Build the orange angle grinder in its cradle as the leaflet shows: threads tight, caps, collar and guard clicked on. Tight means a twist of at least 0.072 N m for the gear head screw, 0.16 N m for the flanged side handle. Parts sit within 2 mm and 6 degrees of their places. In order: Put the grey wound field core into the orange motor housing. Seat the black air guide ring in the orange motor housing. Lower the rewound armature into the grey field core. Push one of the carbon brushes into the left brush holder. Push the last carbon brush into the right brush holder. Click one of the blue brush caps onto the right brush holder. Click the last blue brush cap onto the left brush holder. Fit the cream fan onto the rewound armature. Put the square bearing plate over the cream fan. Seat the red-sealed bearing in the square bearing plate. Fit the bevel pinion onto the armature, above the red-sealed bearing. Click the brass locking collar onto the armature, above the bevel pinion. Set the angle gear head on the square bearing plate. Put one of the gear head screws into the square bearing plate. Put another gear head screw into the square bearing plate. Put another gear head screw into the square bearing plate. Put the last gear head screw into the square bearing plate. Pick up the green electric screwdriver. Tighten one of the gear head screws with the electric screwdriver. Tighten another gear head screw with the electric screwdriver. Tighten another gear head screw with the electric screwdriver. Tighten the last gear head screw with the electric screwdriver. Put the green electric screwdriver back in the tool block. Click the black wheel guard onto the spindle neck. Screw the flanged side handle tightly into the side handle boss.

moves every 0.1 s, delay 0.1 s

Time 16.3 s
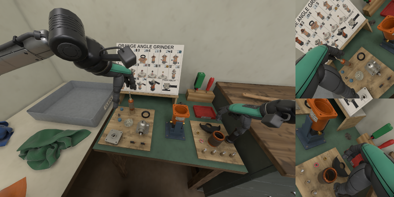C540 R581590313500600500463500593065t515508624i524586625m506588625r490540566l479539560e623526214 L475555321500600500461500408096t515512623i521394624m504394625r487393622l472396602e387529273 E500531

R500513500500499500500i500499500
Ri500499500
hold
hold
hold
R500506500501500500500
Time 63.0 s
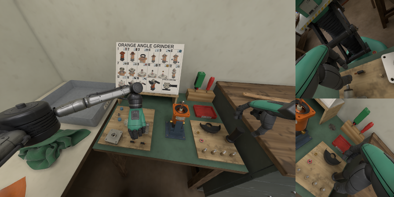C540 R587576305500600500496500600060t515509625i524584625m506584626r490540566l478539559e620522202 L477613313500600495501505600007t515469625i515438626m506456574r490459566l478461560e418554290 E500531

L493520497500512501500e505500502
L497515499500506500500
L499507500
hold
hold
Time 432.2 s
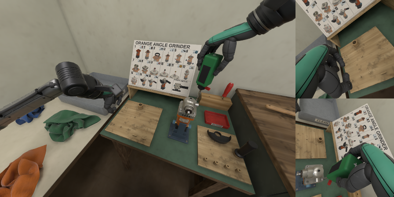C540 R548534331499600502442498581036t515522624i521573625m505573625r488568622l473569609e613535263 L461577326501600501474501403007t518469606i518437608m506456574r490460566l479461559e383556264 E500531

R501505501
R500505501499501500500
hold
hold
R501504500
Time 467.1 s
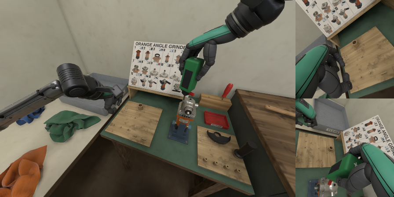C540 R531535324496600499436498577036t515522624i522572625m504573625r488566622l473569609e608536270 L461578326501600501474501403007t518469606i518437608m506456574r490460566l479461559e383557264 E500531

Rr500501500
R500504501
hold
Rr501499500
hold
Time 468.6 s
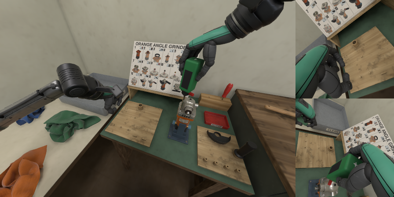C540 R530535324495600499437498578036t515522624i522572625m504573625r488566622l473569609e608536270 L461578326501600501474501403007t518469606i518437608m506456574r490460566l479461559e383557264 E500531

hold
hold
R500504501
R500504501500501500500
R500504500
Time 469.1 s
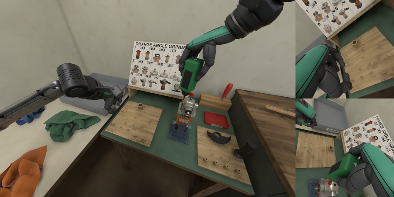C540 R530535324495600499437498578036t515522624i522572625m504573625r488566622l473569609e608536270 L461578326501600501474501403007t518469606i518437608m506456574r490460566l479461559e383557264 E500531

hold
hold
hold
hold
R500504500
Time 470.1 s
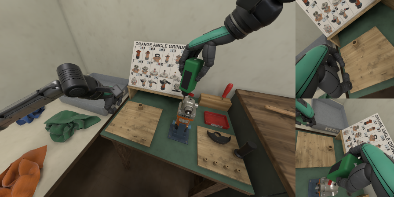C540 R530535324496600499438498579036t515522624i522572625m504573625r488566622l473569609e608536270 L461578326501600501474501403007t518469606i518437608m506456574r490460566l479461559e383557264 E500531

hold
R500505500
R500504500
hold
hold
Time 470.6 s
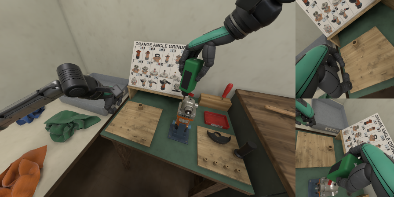C540 R530535324496600499438498579036t515522624i522572625m504573625r488566622l473569609e608536270 L461578326501600501474501403007t518469606i518437608m506456574r490460566l479461559e383557264 E500531

R500504500
hold
hold
R500504500500501500500
hold
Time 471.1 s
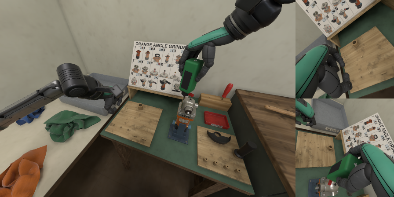C540 R530536324496600499439498579036t514522624i522572625m504573625r488566622l473569609e608536270 L461578326501600501474501403007t518469606i518437608m506456574r490460566l479461559e383557264 E500531

Rt505534488i498478494m500487496
hold
R500499501500500500500
Rt508535488i499479494
hold
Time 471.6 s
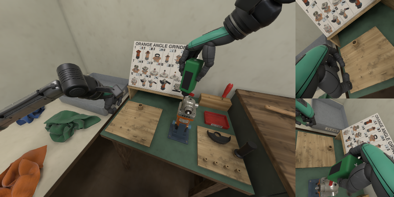C540 R530535324496600499438498579036t511521624i521571625m504574625r488568622l473569609e608536270 L461578326501600501474501403007t518469606i518437608m506456574r490460566l479461559e383557263 E500531

Rt512535488r500497499
R501500500
Rt514536488r500496499
hold
Rr500499500
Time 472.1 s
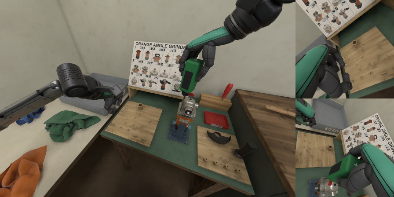C540 R530535324496600499438498579036t515521624i521571625m504573625r488566622l473569609e608536270 L461578326501600501474501403007t518469606i518437608m506456574r490460566l479461559e383557263 E500531

R500500499501491500500t509536487r500501500
R500500499501478500500
R500500500501480501500
R500499501500491501500t501535488m501489497
Rm501491497r500496499
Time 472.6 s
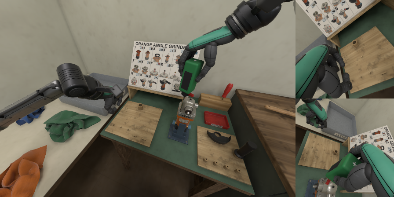C540 R530535324496600499422497562035t522522624i519573625m503571625r488566622l473569609e607538270 L461578326501600501474501403007t518469606i518437608m506456574r490460566l479461559e383557263 E500531

Rt498534488
hold
R500493500501501500500t497535488r500501500
R501483500501502500500
R506472504500505500500
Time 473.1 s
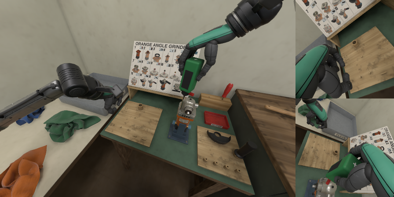C540 R531534324496600499422497563035t519522624i520573625m504572625r487566621l473569609e607537271 L461578326501600501474501403007t518469606i518437608m506456574r490460566l479461559e383557263 E500531

R511467509500509500500t499534488r501496499
R523470520500513500500
R536477530500515500500
R546490538501516500500
R550502541501517499500e505497494
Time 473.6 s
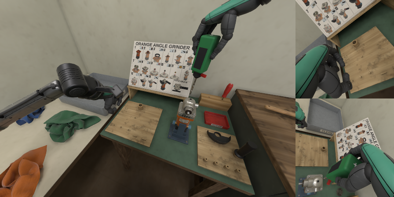C540 R543520335495600500437497577036t517522624i520572625m504572625r488566621l473569609e604531273 L461578326501600501474501403007t518469606i518437608m506456574r490460566l479461559e383557263 E500531

R550512542500518500500e506500493
R549516541501518500500t499535488i500479494r500496499
R548520540501518500500
R547523539501517499500
R546527539501517499500
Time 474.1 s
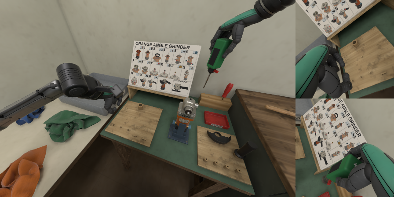C540 R569528357495600501465497594036t516522624i520572625m504572625r487566621l473569609e606531271 L461578326501600501474501403007t518469606i518437608m506456574r490460566l479461559e383557263 E500531

R546529539501518500500
R545531538501518500500
R543533537501517500500
R541536535501517500500
R539537533501517500500
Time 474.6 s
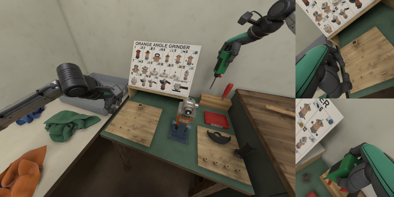C540 R593545378494600503496497600036t515522624i520572625m504572625r487566622l473569609e602534275 L461578326501600501474501403007t518469606i518437608m506456574r490460566l479461559e383557263 E500531

R533536528501516499500
R524535521501513499500
R514530513501509499500
R507523506501505499500
R503513502
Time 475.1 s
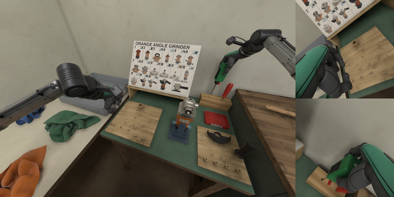C540 R606563389495600504519497598036t515521624i520572625m504573625r487566622l473569609e595536282 L461578326501600501474501403007t518469606i518437608m506456574r490460566l479461559e383557263 E500531

Rt500535488
hold
hold
hold
hold
R499499500500502500500
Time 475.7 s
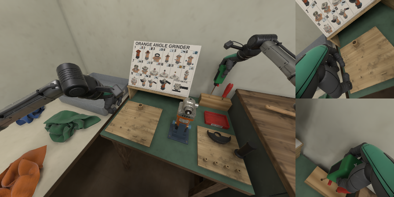C540 R607565390496600505520496598036t514521624i520572625m504573625r487567622l473569609e595538282 L461578326501600501474501403007t518469606i518437608m506456574r490460566l479461559e383557263 E500531

R498499501500504500500
R498499501499504500500
R498499501499504500500
R498499501499503500500
R499499501499503500500
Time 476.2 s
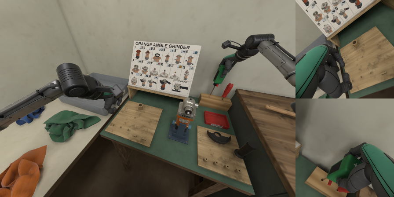C540 R606566390495600504526498596036t514521624i520572625m504573625r487567622l473569609e593537283 L461578326501600501474501403007t518469606i518437608m506456574r490460566l479461559e383557263 E500531

hold
hold
hold
R499498499500502500500e502497498
R500499499500504500500
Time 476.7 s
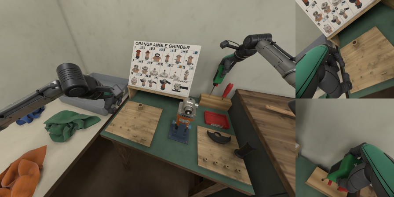C540 R606566391496600503528498596036t514521624i520572625m504573625r487567622l473569609e592537283 L461578326501600501474501403007t518469606i518437608m506456574r490460566l479461559e383557263 E500531

R500498499500504500500
R500498499500503500500
hold
hold
hold
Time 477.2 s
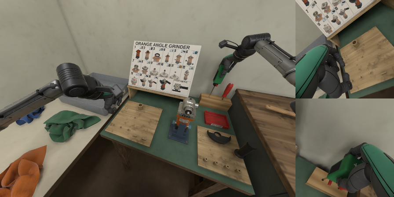C540 R606566391496600503533498594036t514521624i520572625m504573625r487567622l473569609e593536283 L461577326501600501474501403007t518469606i518437608m506456574r490460566l479461559e383557263 E500531

R500499499
R500501500499501500500
R500502500
R500502500
R500503499
R500503499
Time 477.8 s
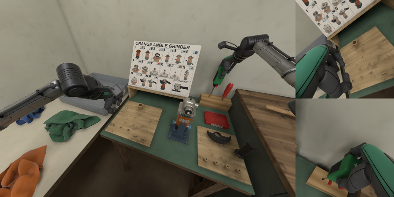C540 R606568391496600502534499594036t514521624i520572625m504573625r487567622l473569609e592537284 L461578326501600501474501403007t518469606i518437608m506456574r490460566l479461559e383557263 E500531

R500502499t502535488m500489497
R500502499
R499501500
R499501500
hold
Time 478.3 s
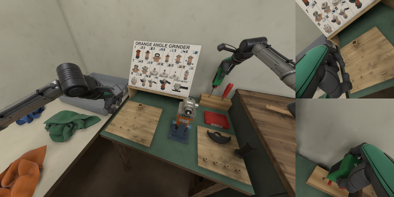C540 R606570391496600502534499594036t514521624i520572625m503573625r487567622l473569609e593538283 L461578326501600501474501403007t518469606i518437608m506456574r490460566l479461559e383557263 E500531

R500499499
hold
hold
R500507499
R500516499
R500521499
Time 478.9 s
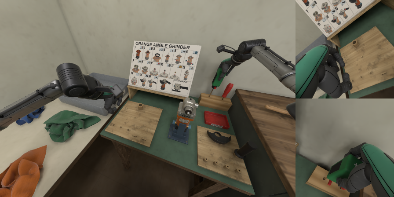C540 R606571391496600503534499594036t514521624i520572625m503573625r487567622l473569609e593539283 L461577326501600501474501403007t518469606i518437608m506456574r490460566l479461559e383557263 E500531

R501530499
R503536500t506536487i500481495
R503527503
R500507500t505536487r501498499
hold
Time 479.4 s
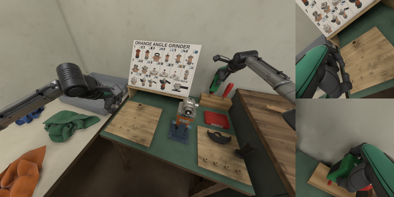C540 R606583390495600502534500594036t515522624i520572625m504573625r487565621l473569609e593544281 L461578326501600500474501403007t518469606i518437608m506456574r490460566l479461559e383556263 E500531

hold
hold
Rt502535487r500497499
hold
R500498499
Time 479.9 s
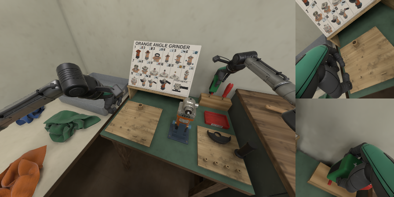C540 R606583391496600502534499594036t515522624i520572625m504573625r487566621l473569609e593544282 L461578326501600501474501403007t518469606i518437608m506456574r490460566l479461559e383556263 E500531

R500498499
hold
hold
hold
R500500500
R500501500t501535487i500480494
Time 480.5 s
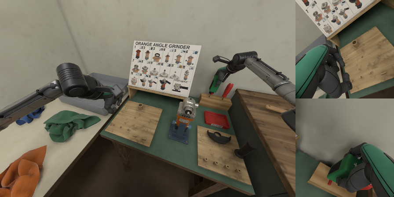C540 R606583391496600502534499594036t515522624i520572625m504573625r487566621l473569609e593544282 L461578326501600501474501403007t518469606i518437608m506456574r490460566l479461559e383557263 E500531

R500501499
R500501499
R500501499
hold
hold
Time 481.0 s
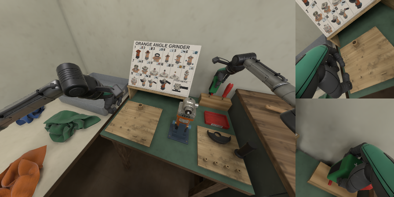C540 R606585391496600502534499594036t513522624i521572625m504573626r487566621l473569609e593545282 L461577326501600501474501403007t518469606i518437608m506456574r490460566l479461559e383557263 E500531

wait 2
R500500500t501519495i500490498m500494498r501499500
Rt501500500i500499500m500499500r500499500
Rt500499500i500501500m500501500r500501500l500501500
Rt500499500i500502500m500502500r500502500l500502500
Rt500499500i500502500m500502500r500503500l500503500
Rt500498500i500502500m500503500r500503500l500504500
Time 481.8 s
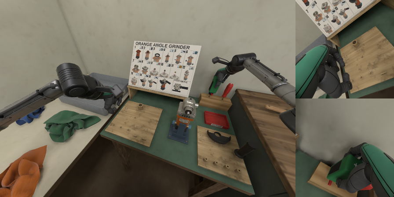C540 R606585391496600502534499594041t514519624i521574625m504575626r487567621l473570609e593545283 L461578326501600501474501403007t518469606i518437608m506456574r490460566l479461559e383557263 E500531

Rt500492500i500508500m500507500r500510500l500512500
Rt501492500i500509500m500508500r500513500l500510500
Ri500505500m500504500r500512500
Rt501498500l500504500
Ri500499500
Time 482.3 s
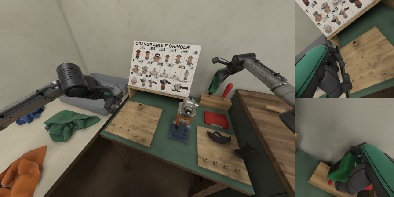C540 R606585391496600502534499594057t514511624i521583625m504583626r487580621l473582609e593545283 L461578326501600501474501403007t518469606i518437608m506456574r490460566l479461559e383557263 E500531

hold
Rr501500500
hold
R500493499
R500482499
R500471499
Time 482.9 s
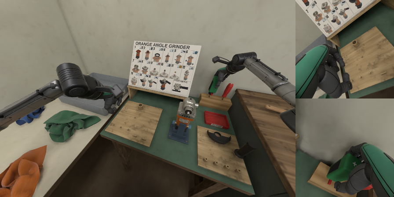C540 R606583391496600502534499594057t515511624i521582625m504583626r488583621l473585609e593544282 L461578326501600501474501403007t518469606i518437608m506456574r490460566l479461559e383557263 E500531

R500465499
R500465500
R500472500
R499483500
R500493499500500500500
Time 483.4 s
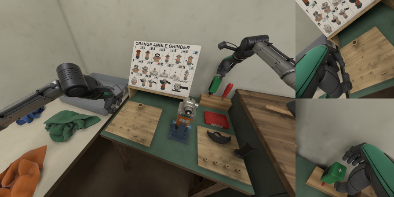C540 R606567391496600502534499594057t515511624i521582625m504583626r488583621l473585609e592537284 L461577326501600501474501403007t518469606i518437608m506456574r490460566l479461559e383557263 E500531

hold
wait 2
Ri500501500
Rt500495501i501507501m501503500r500494499l500499500
Rt500486501i501512501m501511501r500474489l502483499
Rt500481499i502518499m502519500r501462469l506460484
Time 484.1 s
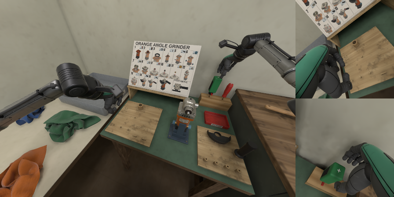C540 R606566391496600502534499594060t515510625i521585626m504584626r488581621l473584609e592537284 L461577326501600501474501403007t518469606i518437608m506456574r490460566l479461559e383557263 E500531

Rt501483498i502516498m502519499r502467455l506458463
Rr501485460l503476455
Rt500496499
Rr501500492l500500490
Rl501500498
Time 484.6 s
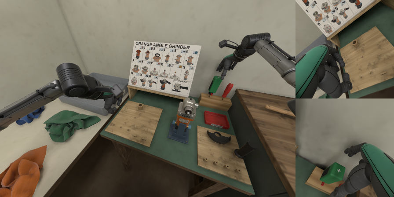C540 R606566391496600503534499594096t515488623i524606624m506606625r489540568l478538562e592537284 L461577326501600501474501403007t518469606i518437608m506456574r490460566l479461559e383557263 E500531

R495496497500499500500r500500498l501500498
R486488493500497500500e510497493
R474482486499496499500t500504501i500495501m500495500r500500499l500501498
R462479479499494499500
R453481475498493499500t500504501i500495500m500495500
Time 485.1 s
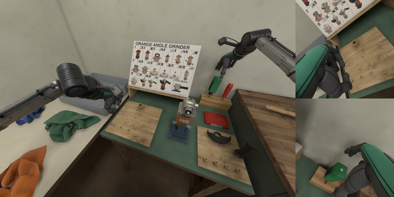C540 R600562388496600502531499595096t515489623i524604625m506605625r490540566l479539560e596536281 L461578326501600501474501403007t518469606i518437608m506456574r490460566l479461559e383557263 E500531

R448482472498492500500t500503501i500499500m500499500
R444484471497491500500t500511502i500496501m500495500r500500499l500500499
R443486470497491499500t500502500i500498500m500497500r500500501l501500500
R446487472497492499500t500504501i500496501m500497501r500501500e499496501
R452488475498493500500t501514501i500491501m500492500r500501498l500500498e498495502
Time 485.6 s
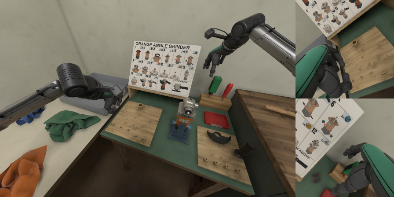C540 R573553373499600499517501599084t515499626i523597626m506598625r490540566l479539559e601538277 L461578326501600501474501403007t518469606i518437608m506456574r490460566l479461559e383557263 E500531

R461490480498494500500t500501500i500499500m500498500r499500500l499500500
R471494485498495500500t500505500i500498500m500496500r500500499l500500499
R483496491t500490498i500506499m500505500r500500501l500500501
R493498496m500504500r500500501
hold
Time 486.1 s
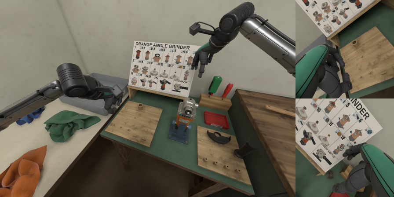C540 R555549363500600497508503600076t515503626i523594626m506594626r490540565l478539559e600536278 L461578326501600501474501403007t518469606i518437608m506456574r490460566l479461559e383557263 E500531

hold
B499500499
B494500490
B484501473
B474502456
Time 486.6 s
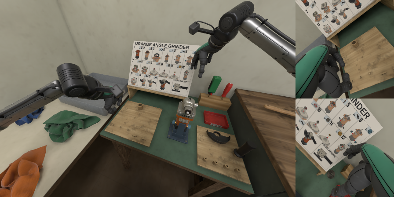C540 R554549363500600496507504600086t515496625i523597626m506597625r490540566l478539559e600536277 L461578326501600501474501403007t518469606i518437608m506456574r490460566l479461559e383556263 E500531

B467503445
B463503440
B464503441
B470503450
B480502465
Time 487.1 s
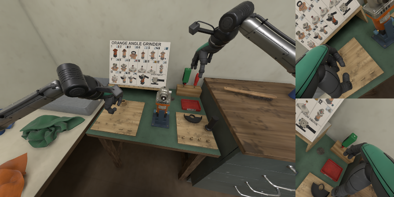C540 R554549363499600497507503600086t515496625i523597626m506597625r490540566l478539559e599536279 L461577326501600501474501403007t518469606i518437608m506456574r490460566l479461559e383557264 E500531

B491500483
hold
hold
hold
hold
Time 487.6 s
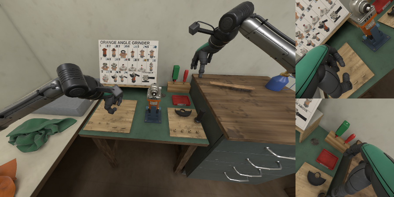C540 R554549363500600496507504600086t515496625i523597626m506597625r490540566l478539559e599536278 L461578326501600501474501403007t518469606i518437608m506456574r490460566l479461559e383557263 E500531

R500509497
R500523499
R501537501
R501544501
R501550500
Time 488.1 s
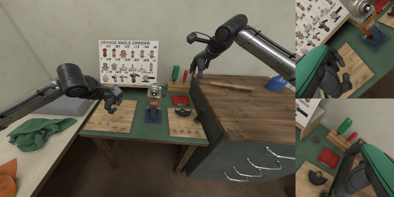C540 R554558363500600497507503600086t515496625i523597626m506597625r490540566l478539559e601540276 L461578326501600501474501403007t518469606i518437608m506456574r490460566l479461559e383557263 E500531

R501554499
R501557499e506517490
R500558499e504516492
R500556499e501517493
R500554499e499517495
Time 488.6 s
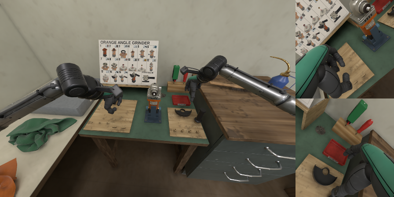C540 R554590363500600496507504600086t515496625i523597626m506597625r490540566l478539559e604552271 L461577326501600501474501403007t518469606i518437608m506456574r490460566l479461559e383556263 E500531

R500547500
R501541499
R501529500
R500520500
R500509500
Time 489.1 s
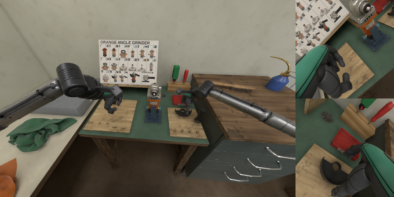C540 R555611363500600496507504600086t515496625i523597626m506597625r490540566l478539559e603558270 L461577326501600501474501403007t518469606i518437608m506456574r490460566l479461559e383557263 E500531

hold
R500500500
hold
hold
R500505501
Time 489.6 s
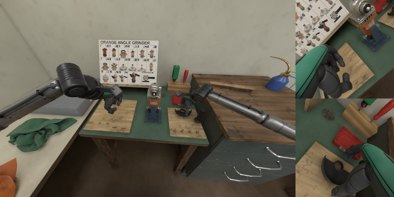C540 R555613363500600497507503600086t515496625i523597626m506597625r490540566l478539559e602559270 L461577326501600501474501403007t518469606i518437608m506456574r490460566l479461559e383557263 E500531

R500511501499501500500
R500515501
R500514500
R500514500
R500512500
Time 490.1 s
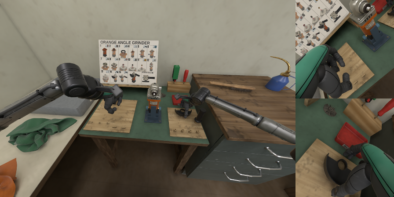C540 R555620364500600496508505600086t515496625i523597626m506597625r490540566l478539559e601561270 L461578326501600501474501403007t518469606i518437608m506456574r490460566l479461559e383557263 E500531

R500507500
hold
hold
Rt500502500i500498500m500497500
Rt500508500i500492500m500492500
Rt500511500i500489500m500488500
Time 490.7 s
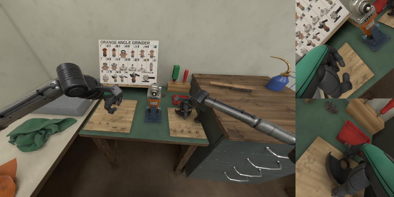C540 R555623364500600496508504600085t515496625i523597626m506597625r490540566l478539559e600562270 L461577326501600501474501403007t518469606i518437608m506456574r490460566l479461559e383557263 E500531

Rt500511500i500489500m500490500
Rt500503500i500499500m500498500
Rt500510500i500498500m500496499r500500498l501500498
Rt500519499i499494500m500492498r500500497
Rt501521499i499491500m500490499r500500497l501501497
Rt501522498i499488499m500487498r500500497
